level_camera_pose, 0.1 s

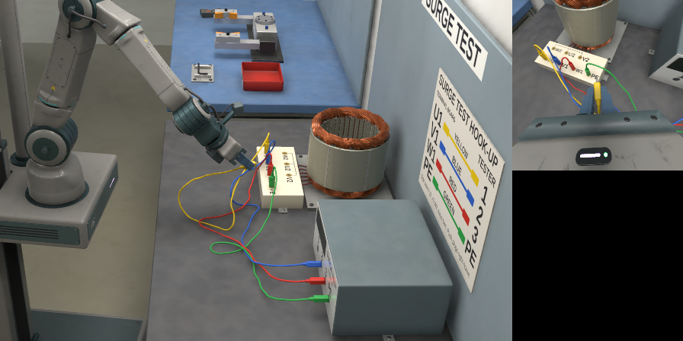R 20 953 1612, 59 73 34, 50 -1 -86, 12. Base. Camera 1115, 2 52 86, 100 -5 0
R505738653559573534550499414012 B500500500

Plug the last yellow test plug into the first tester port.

R511741637563573526539499408000
